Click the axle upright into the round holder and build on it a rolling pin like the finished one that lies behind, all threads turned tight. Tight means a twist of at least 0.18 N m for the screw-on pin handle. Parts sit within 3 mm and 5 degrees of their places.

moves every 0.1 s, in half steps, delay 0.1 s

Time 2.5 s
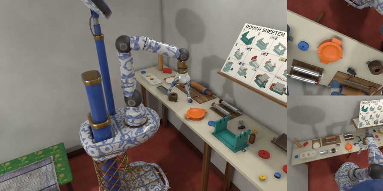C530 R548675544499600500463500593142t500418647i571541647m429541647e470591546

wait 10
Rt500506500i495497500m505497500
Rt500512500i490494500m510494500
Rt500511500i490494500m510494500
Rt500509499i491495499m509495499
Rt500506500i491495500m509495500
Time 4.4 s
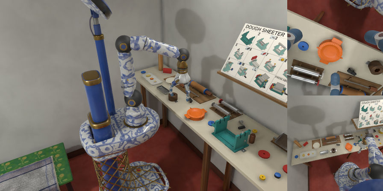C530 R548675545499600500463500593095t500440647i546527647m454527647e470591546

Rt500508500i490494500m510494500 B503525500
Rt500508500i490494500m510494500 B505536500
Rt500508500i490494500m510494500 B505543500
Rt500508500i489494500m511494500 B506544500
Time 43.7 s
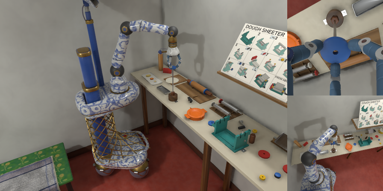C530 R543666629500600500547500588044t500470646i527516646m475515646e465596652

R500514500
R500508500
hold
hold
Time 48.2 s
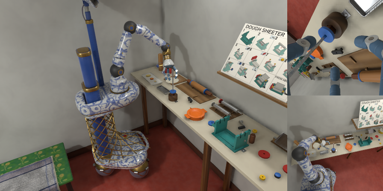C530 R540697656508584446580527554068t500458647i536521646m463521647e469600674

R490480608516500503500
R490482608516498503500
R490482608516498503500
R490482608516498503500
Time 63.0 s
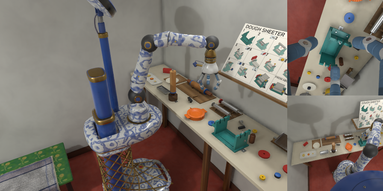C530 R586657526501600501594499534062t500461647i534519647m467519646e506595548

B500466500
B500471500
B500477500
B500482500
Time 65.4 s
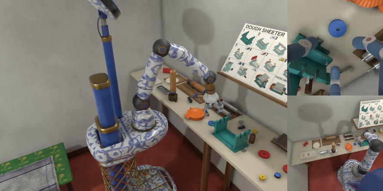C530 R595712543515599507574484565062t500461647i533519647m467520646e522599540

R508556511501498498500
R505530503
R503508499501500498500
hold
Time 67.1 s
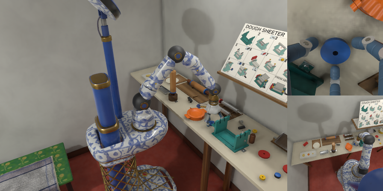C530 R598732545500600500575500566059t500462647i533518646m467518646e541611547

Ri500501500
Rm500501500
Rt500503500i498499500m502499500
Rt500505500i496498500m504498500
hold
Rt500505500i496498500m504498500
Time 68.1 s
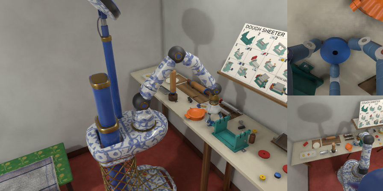C530 R597732545500600500575500566047t500468647i528515647m473515647e540611547

Rt500506500i495498500m505498500
Rt500503499i497499499m503499499
Rt500505498i492496497m507496497
Rt500509496i488494495m512494495
Rt500509497
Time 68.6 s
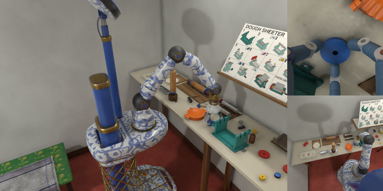C530 R597732545500600500575500566044t500470646i526515646m474515646e541611547

hold
Ri490494497m510495497
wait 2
R500496500501500498500
R500484500503500495500
R498472499506500487500
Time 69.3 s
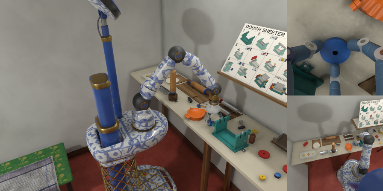C530 R598730545503600501575497566044t500471646i526515646m474515646e539610546

R495466497510500480500
R493456496510500480500
R493450496507500486500
R495468497504500493500
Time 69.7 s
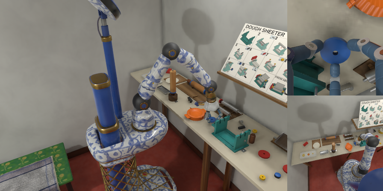C530 R597721544515599507574484566044t500471646i526515646m474515646e529603541

hold
hold
R494466499
R486434506
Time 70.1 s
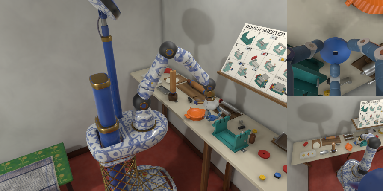C530 R596718544515599508574483566044t500471646i526515646m474515646e526601540

R471428532499500502500
R463434562498500504500
R458436577497500505500
R454440580499500506500
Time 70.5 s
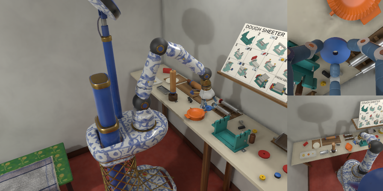C530 R587701558513599506574486566044t500471646i526515646m474515646e513595541

R455440583499500506500
R455440583
R454440580497500505500
R454442580
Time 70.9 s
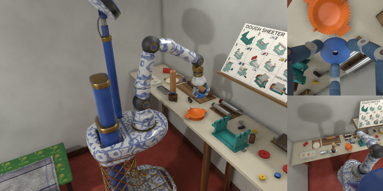C530 R578690573511599505574489566044t500471646i526515646m474515646e503593541

R456442581499500506500
R454440580499500506500
R454440580499498506500
R451442581499498506500
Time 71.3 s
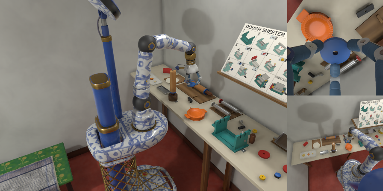C530 R568676591507600503574492566044t500471646i526515646m474515646e500592543

R451446581499500506500
R451448581497500505500
R449448582497500505500
R447450581500500504500
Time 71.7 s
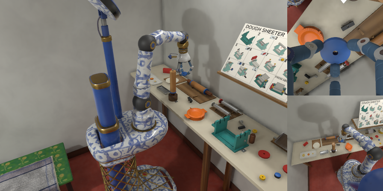C530 R557664609504600501575496566044t500471646i526515646m474515646e501593547

R447452581500500504500
R450454578499500506500
R458462566
R470474548
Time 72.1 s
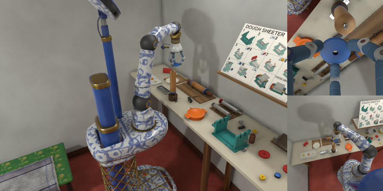C530 R546654627501600500575499566044t500471646i526515646m474515646e503596556

R483486525499500502500
hold
hold
hold
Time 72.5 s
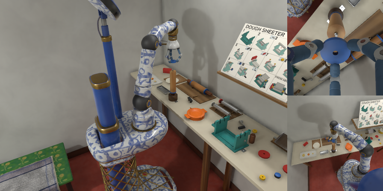C530 R544653629500600500575500566044t500471646i526515646m474515646e504597558

R499524502
R499548502
R499554502
R499548502
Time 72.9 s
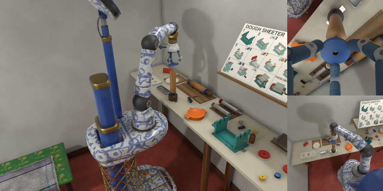C530 R544661629500600499575500566044t500471646i526515646m474515646e504597558

R499536502
R499524502
R500518500
R500514500
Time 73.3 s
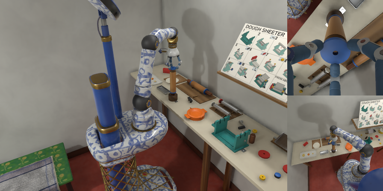C530 R544667629500600500575500566044t500471646i526515646m474515646e504597558

R500508500
hold
hold
hold
R500502500500514500500t500507498i489494496m510493496
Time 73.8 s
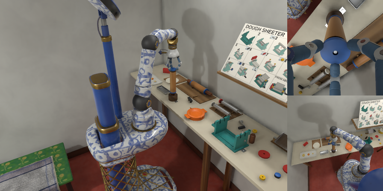C530 R544669629500600500575500566044t500471646i526515646m474515646e504597558

R500506500500530500500
R500510500502536501500
R500510500502538501500
R500508500500538500500
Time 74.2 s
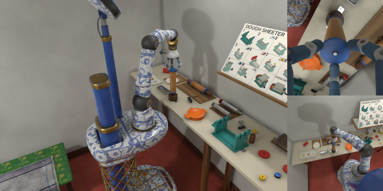C530 R544671629500600500591500542044t500470646i526515646m473514646e504597559

R501508498500534500500m511495496
R501504498500520500500
hold
hold
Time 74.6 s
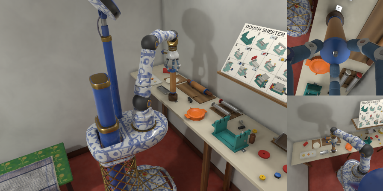C530 R544671629500600500595500530044t500470646i526515646m474514646e504597559

Rt500506498i492495497m508496497
R500494500t500502499i497498499m503499499
R501466498t500499500i501500500m499500500
R507442490500502500500t500499500i501501500m499501500
R526450461502510496500t500498500i501501500m499501500
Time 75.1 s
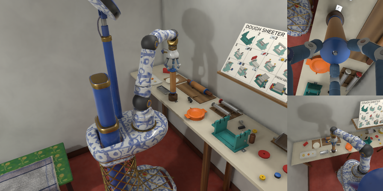C530 R545665628500600500595500530047t500469646i527515646m472515646e503596558

R549470433503516495500t500498500i502501500m498501500
R561486416503520495500t500495500i504502500m496502500
R563496413501520494500i504502500
R561502412501520494500i503502500m498502500
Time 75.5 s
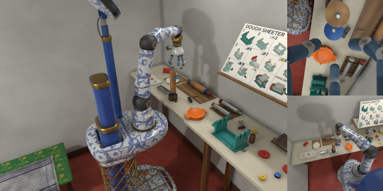C530 R555661614504600502598496518053t500465647i530517647m470516646e501594549

R561504412504522493500
R559510411504522493500
R557516412504520493500m499501500
R554522413504520493500
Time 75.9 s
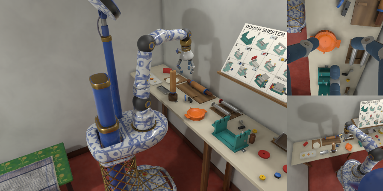C530 R570663593510599504600490500057t500463646i532518647m468518646e498592542

R553526410504522493500
R549530410504522495500
R548532412504520495500
R548534412505520494500
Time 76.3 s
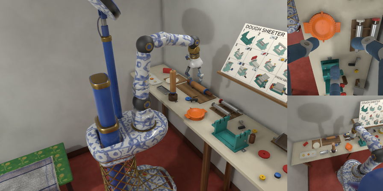C530 R580669575513599506598488486058t500463646i532518647m468518646e498592538

R549536410505520494500
R549534410505520494500
R549534410505520494500
R548534412505520494500
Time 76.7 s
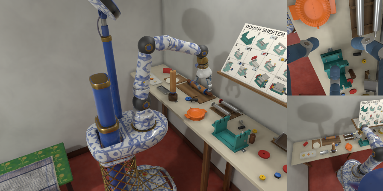C530 R590676556518598508594485471058t500463646i532518647m468518646e502592537

R548534412505522494500
R548534412505522494500
R548534412504520493500e547512505
R550534411504520493500
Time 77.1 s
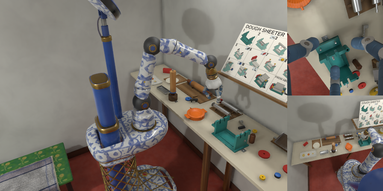C530 R601684536524597509588483455058t500463646i532518647m468518646e512595538

R551534414505520494500
R552532412506520492500
R559528416506520492500
R567524424507520495500
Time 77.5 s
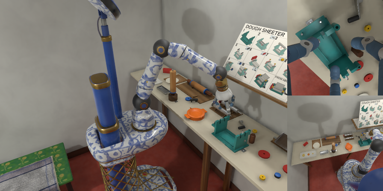C530 R613691517530595510579481442058t500463646i532518647m468518646e525600535

R575522430507520495500
R579516434508520493500
R580512441508518493500
R567510455507516495500
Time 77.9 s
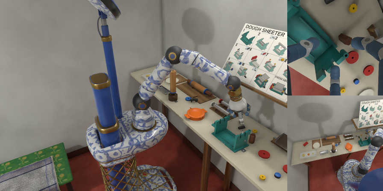C530 R629696501534593510569483429058t500463646i532518647m468518646e541610529

R551506469504512495500
R528500485
hold
R501500503501500498500
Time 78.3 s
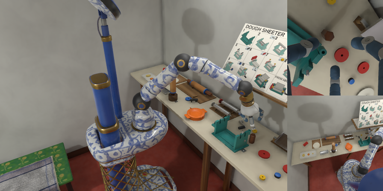C530 R638697495536593511563484424058t500463646i532518647m468518646e546615526

hold
R496498503t500503500i498499500m502499500
R475496519501506503500i496498499m504498499
R449494540502510505500t500512497i484491495m516491495
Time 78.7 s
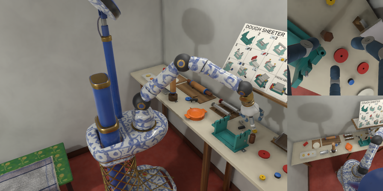C530 R637697496537592511563484424056t500465646i531518647m468518646e545613527

R429490554503512508500t500502500i498499500m502499500
R419490560502514510500t500508498i491495498m509495498
R415490563504516511500t500496502i506503503m494503503
R416492568503516513500t500496501i505503502
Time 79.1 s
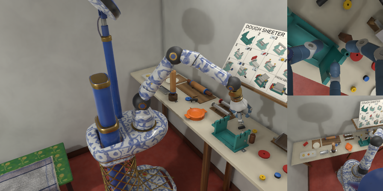C530 R619695510533594509554489417037t500472645i523513645m477513645e531603535

R418494571503516513500
R425496577503516513500
R431498582503518513500m499501500
R441502589503518513500
